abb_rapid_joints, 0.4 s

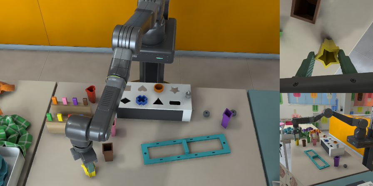R joints 7 81 15 0 84 47, 817 -159 75, 0 0 -100, 81 59 0, 48. Torso joints 488. Base. Camera 1396 104 1125, -67 -8 -74, -11 99 0
MoveAbsJ [7.1,80.6,15.4,0.2,84.1,46.8], vmax, fine, tool0;
g_MoveTo 48.1;
Set_torso [488.2];
Set_base [0.0,0.0,0.0];

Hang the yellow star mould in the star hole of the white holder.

MoveAbsJ [6.9,76.7,17.2,0.2,86.2,47.0], vmax, fine, tool0;
g_MoveTo 45.6;
Set_base [-0.2,0.1,0.0];
